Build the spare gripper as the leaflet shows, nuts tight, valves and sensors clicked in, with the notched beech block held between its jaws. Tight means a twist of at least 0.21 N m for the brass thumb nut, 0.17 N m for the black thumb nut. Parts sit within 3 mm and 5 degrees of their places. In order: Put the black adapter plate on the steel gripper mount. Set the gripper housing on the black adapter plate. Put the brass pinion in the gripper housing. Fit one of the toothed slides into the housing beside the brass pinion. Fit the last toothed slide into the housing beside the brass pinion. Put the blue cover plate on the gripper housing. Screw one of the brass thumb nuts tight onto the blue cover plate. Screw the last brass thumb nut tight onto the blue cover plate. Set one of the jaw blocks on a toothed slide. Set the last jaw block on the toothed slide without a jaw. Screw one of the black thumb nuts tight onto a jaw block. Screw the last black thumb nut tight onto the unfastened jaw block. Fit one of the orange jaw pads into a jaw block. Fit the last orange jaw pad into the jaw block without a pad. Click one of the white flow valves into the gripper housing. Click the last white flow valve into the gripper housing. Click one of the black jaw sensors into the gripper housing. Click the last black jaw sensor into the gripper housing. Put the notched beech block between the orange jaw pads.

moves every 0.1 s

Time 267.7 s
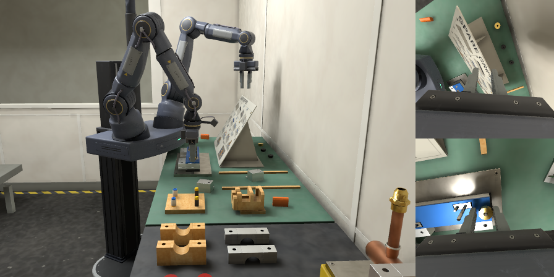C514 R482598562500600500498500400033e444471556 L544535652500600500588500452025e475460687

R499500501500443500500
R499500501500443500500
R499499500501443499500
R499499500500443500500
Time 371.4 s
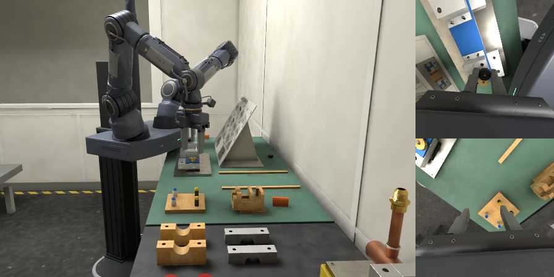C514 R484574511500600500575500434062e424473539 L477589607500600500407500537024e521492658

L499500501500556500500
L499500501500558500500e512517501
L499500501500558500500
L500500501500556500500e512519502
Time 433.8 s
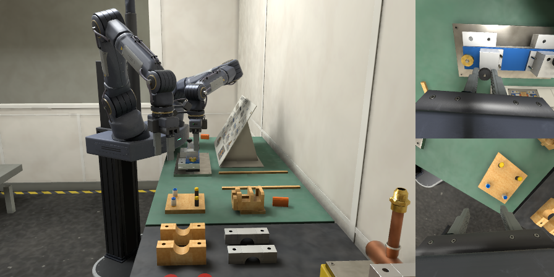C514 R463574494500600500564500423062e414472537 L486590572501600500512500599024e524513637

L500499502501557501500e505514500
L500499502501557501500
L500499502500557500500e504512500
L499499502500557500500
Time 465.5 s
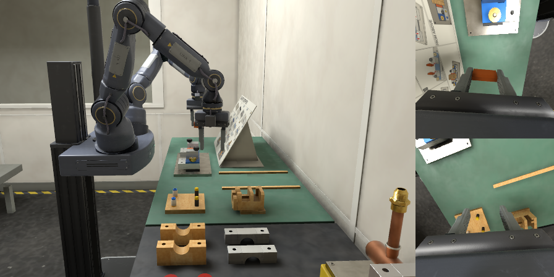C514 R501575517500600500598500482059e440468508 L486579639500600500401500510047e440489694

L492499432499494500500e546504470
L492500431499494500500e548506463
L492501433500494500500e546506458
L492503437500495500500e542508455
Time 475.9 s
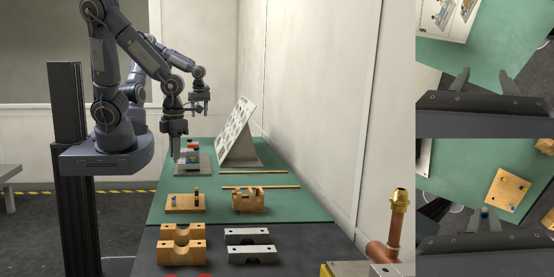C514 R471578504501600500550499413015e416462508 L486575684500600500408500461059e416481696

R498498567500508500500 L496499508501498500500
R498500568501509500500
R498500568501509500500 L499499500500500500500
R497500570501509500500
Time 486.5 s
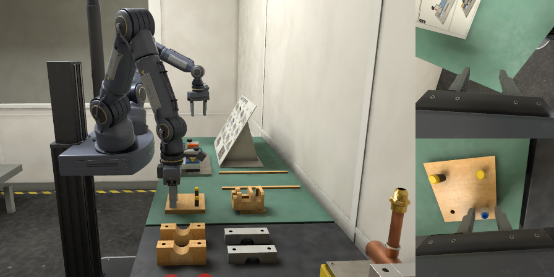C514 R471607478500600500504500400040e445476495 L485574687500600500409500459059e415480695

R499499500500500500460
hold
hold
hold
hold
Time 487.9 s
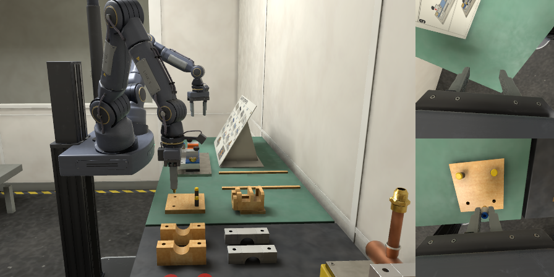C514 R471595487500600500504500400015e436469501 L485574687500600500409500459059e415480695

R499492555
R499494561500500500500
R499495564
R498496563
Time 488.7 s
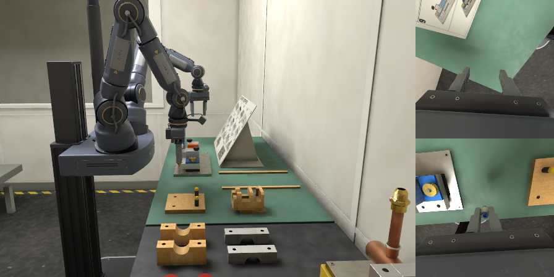C514 R471591537500600499504499400015e438463519 L485574687500600500409500459059e415480695

R499496562
R499497557
R499501547
R499505538
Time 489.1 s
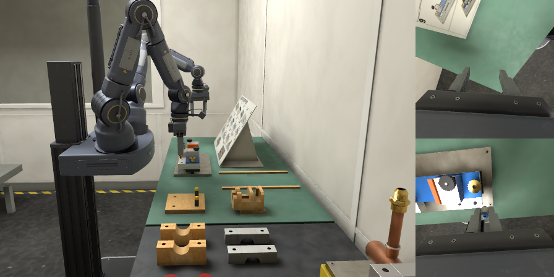C514 R471591559500600499504499400015e442463532 L485575687500600500409500459059e415480695

R500510522
R500513509
R499510502
hold
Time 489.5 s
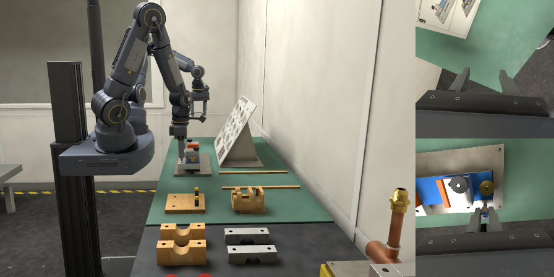C514 R471595564500600500503500400015e448465539 L485575687500600500409500459059e415480695

hold
hold
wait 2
R500499498
hold
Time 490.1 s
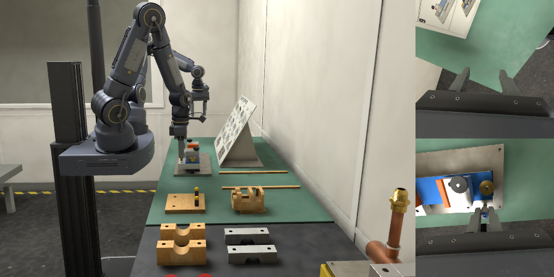C514 R471595563500600500504500400015e448465539 L485575687500600500409500459059e415480695

hold
R499500499
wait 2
R499500499
R499502499
R499504499
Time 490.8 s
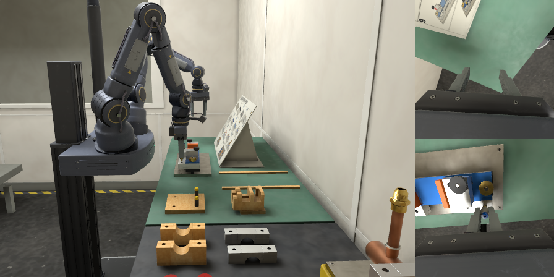C514 R471595563500600500504500400015e448465539 L485575687500600500409500459059e415480695

R499504499
R499504499
R499505499
R499505499
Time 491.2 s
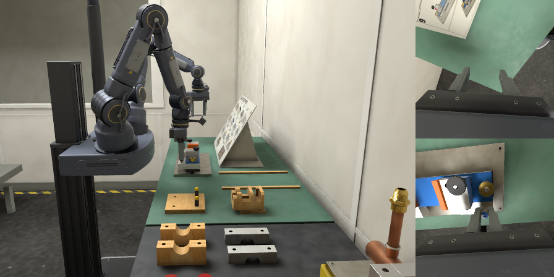C514 R471597563500600500504500400015e450466541 L485575687500600500409500459059e415480695

R499505499
R499505499
R499505499
R499504499
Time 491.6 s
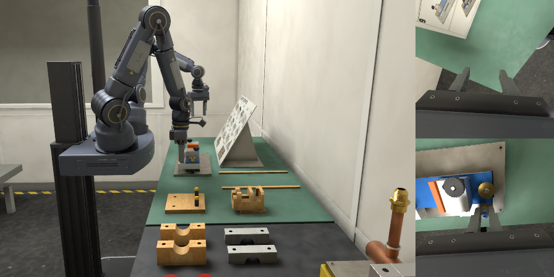C514 R471599563500600500504500400015e451467542 L485575687500600500409500459059e415480695

R499499499
hold
hold
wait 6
R499499499499500499514
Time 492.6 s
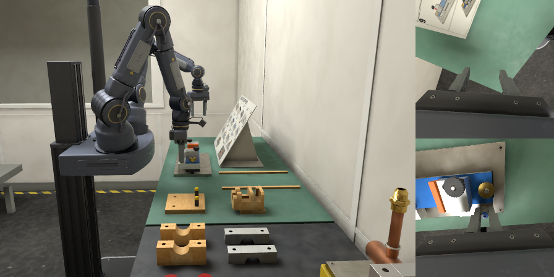C514 R471599563500600500504500400015e451467542 L485575687500600500409500459059e415480695

R499499499499500499510
R499499499500500500500
hold
hold
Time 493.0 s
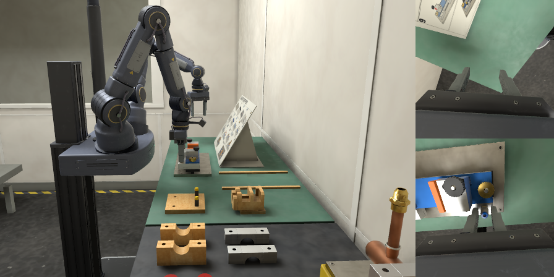C514 R471599563500600500503500400025e451467542 L485575687500600500409500459059e415480695

hold
hold
hold
R499488499
R499475498
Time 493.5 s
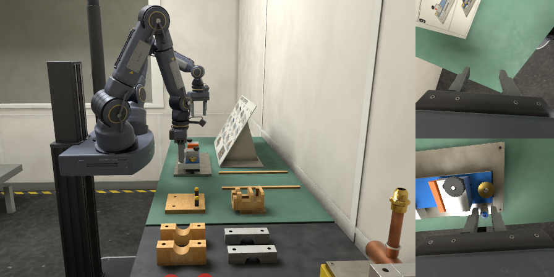C514 R471597563500600500503500400025e450466541 L485575687500600500409500459059e415480695

R501468490
R504469478
R510481460
R514492445
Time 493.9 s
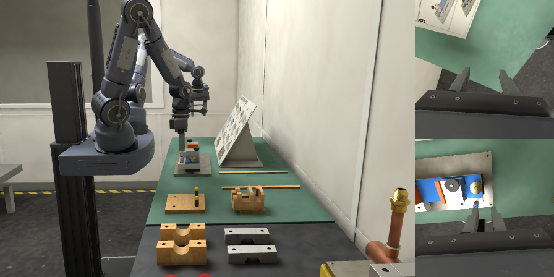C514 R472586558500600500504500400025e439462527 L485575687500600500409500459059e415480695

R516500436
R516502435
R516503434
R515502436499500500512
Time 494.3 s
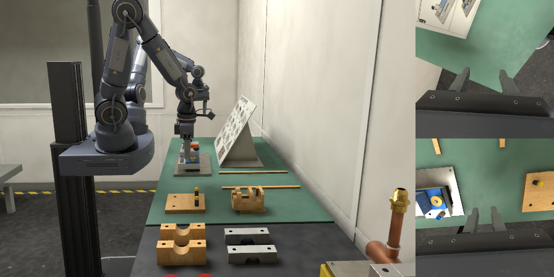C514 R479586532500600500503500400025e437464516 L485575687500600500409500459059e415480695

R515502437
R515502440
R513502447
R510502457
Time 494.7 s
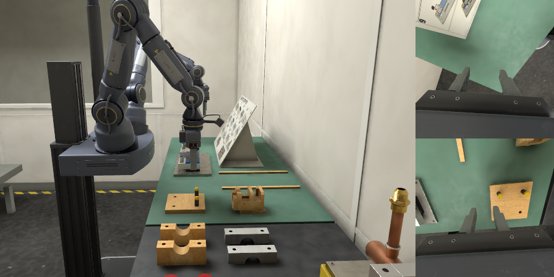C514 R486587505500600500503500400037e439466509 L485574687500600500409500459059e415480695

R507506471
R504509483
R501507493
hold
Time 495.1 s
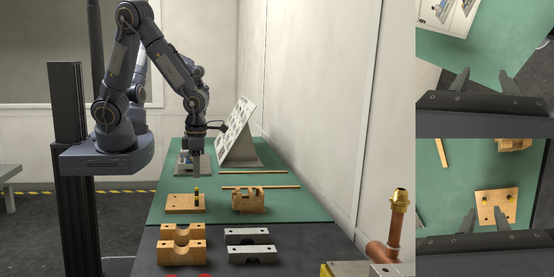C514 R488590496500600500504500400037e442469507 L485574687500600500409500459059e415480695

R499499500
hold
hold
hold
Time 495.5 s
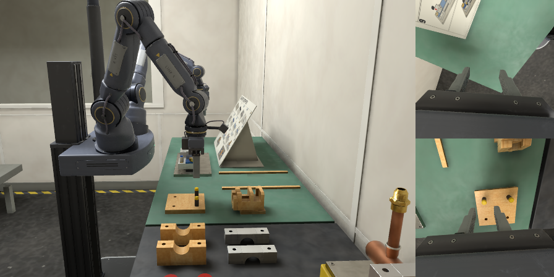C514 R488590496500600499503499400037e442469507 L485574687500600500409500459059e415480695

R499512500
R499524500
R499530501
R499529501
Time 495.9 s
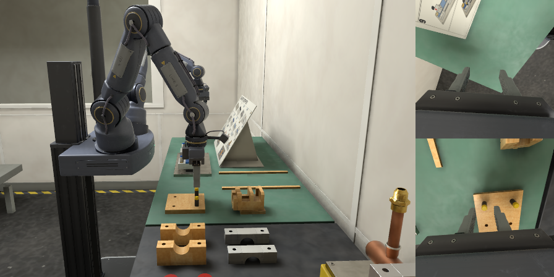C514 R488600496500600499503499400037e449472506 L485574687500600500409500459059e415480695

R499525500
R499520500
R499511500
hold
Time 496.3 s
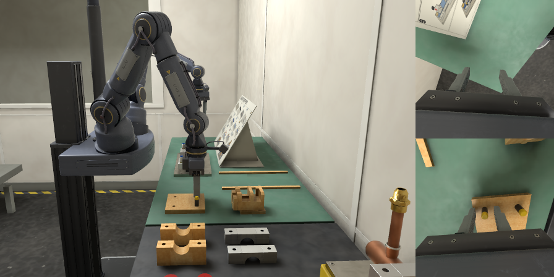C514 R488607496500600499503499400037e455477505 L485574687500600500409500459059e415480695

hold
hold
R499499499501500500463
hold
hold
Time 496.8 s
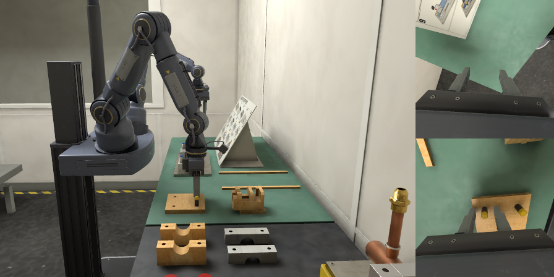C514 R488606496500600500503500400037e455477504 L485574687500600500409500459059e415480695

hold
hold
hold
R499500500
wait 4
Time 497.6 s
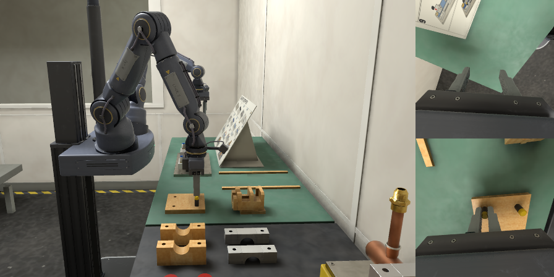C514 R488606496500600500503500400012e455477504 L485574687500600500409500459059e415480695

R499500501
hold
hold
hold
R499489500
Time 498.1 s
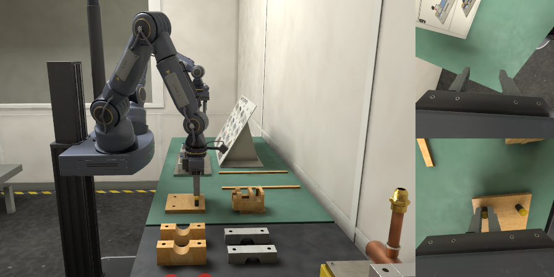C514 R488606497500600500503500400012e455477504 L485574687500600500409500459059e415480695

R499475500
R499458500
R498448502
R497443510
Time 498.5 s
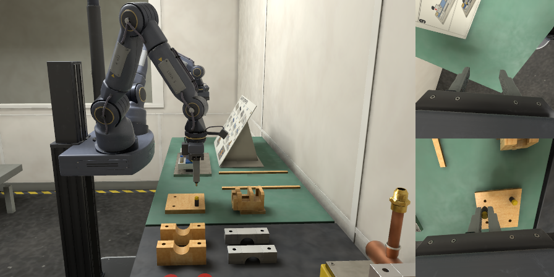C514 R488592497500600500503500400012e443469506 L485574687500600500409500459059e415480695

R495448523
R492464541
R490483555
R489495562
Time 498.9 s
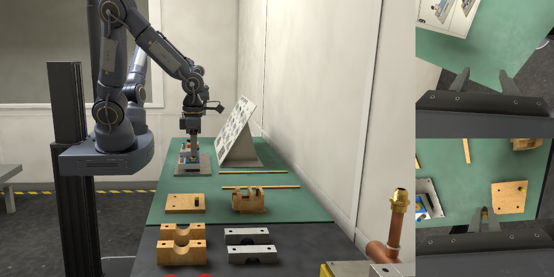C514 R485576512500600500503500400012e429463510 L485574687500600500409500459059e415480695

R488499563
R487500563
R488500564
R488499564
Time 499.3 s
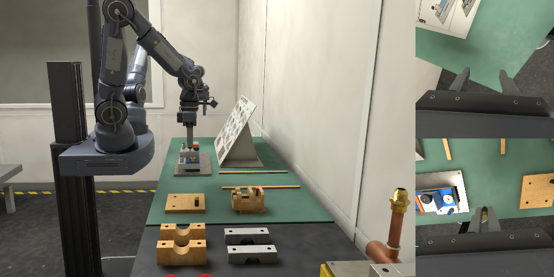C514 R481576535500600500503500400012e431462515 L485574687500600500409500459059e415480695

R488500563
R488500563
R488500564
R488499565
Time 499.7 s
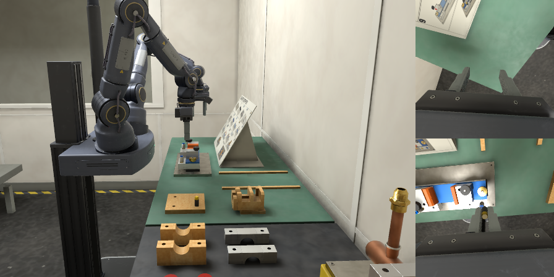C514 R476576564500600500503500400012e437462526 L485575687500600500409500459059e415480695

R488499565
R489500563
R488502563
R489512556
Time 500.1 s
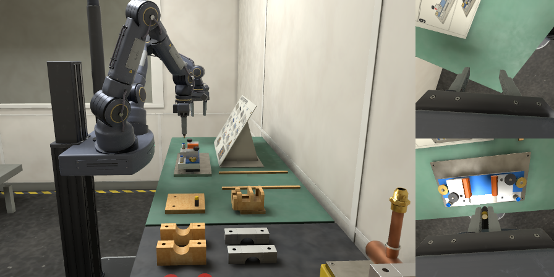C514 R472577590500600500503500400012e443463542 L485575687500600500409500459059e415480695

R491524547
R495533528
R498535513
R500529502501500499500
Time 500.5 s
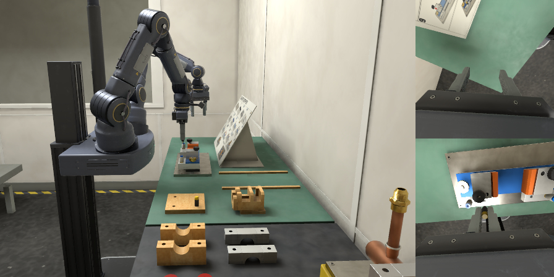C514 R469588604500600500503500400012e449469559 L485575687500600500409500459059e415480695

R500521499
R499510499
R499503499
hold
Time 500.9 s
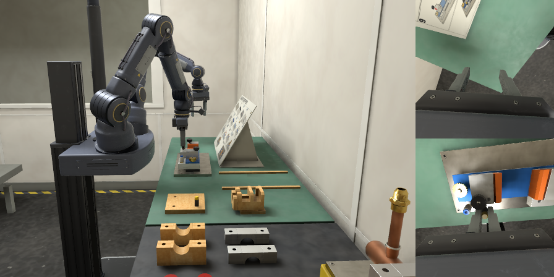C514 R469594605500600500503500400012e451472563 L485575687500600500409500459059e415480695

hold
hold
hold
R499499498
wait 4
R500501499
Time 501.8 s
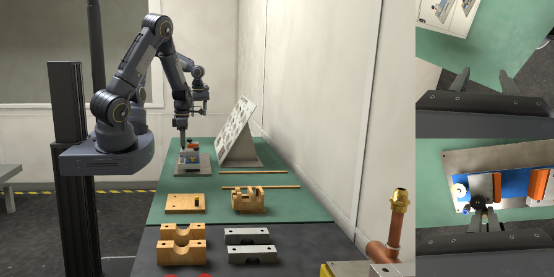C514 R469594604500600500503500400012e451471562 L485575687500600500409500459059e415480695

R500503499
R499505499
R499505499
R499505499
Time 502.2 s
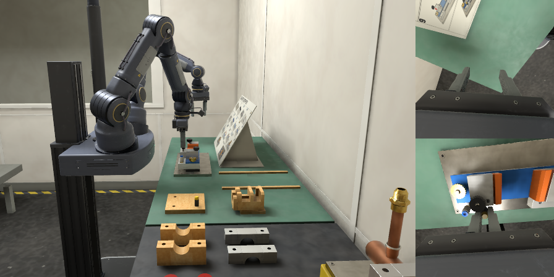C514 R470596604500600500503500400012e452472564 L485575687500600500409500459059e415480695

R499504499
R499504499
R499504499
R499505499
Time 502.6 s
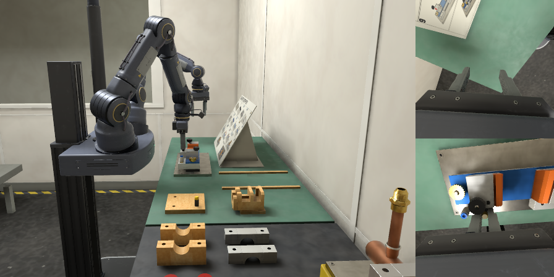C514 R470598604500600500503500400012e452473565 L485575687500600500409500459059e415480695

R499504499
R499499499
R499499499
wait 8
R499498499500500500515
R499498499500500500510
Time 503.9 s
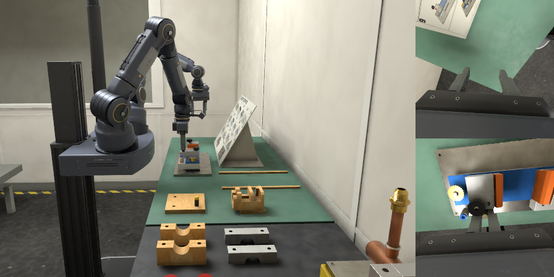C514 R470599604500600500503500400012e453474565 L485575687500600500409500459059e415480695

hold
hold
hold
R499500499
hold
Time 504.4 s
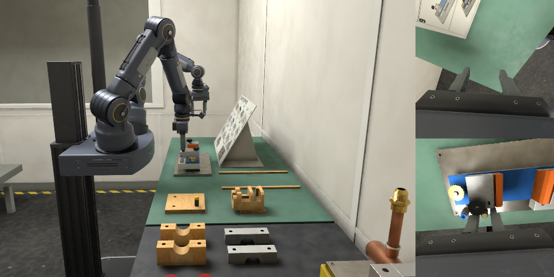C514 R470598604500600500503500400022e453474565 L485575687500600500409500459059e415480695

hold
hold
R499487499
R500474497
R501466490
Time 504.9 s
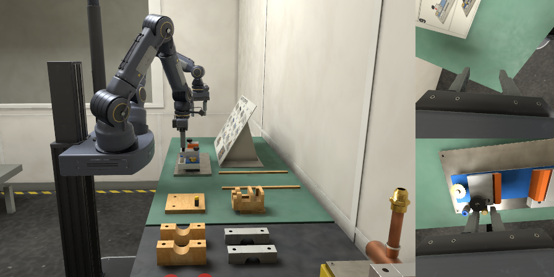C514 R470593604500600500503500400022e451471562 L485575687500600500409500459059e415480695

R502467479
R505478460
R508491443
R509499433
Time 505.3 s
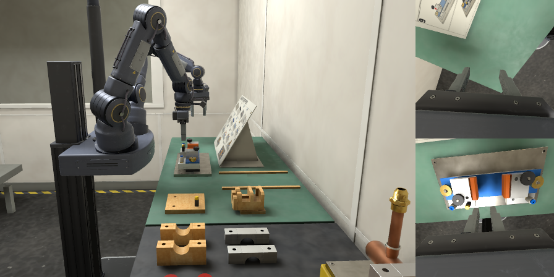C514 R472584590500600500503500400022e446465546 L485575687500600500409500459059e415480695

R509501431
R509502433
R510502432
R510501433
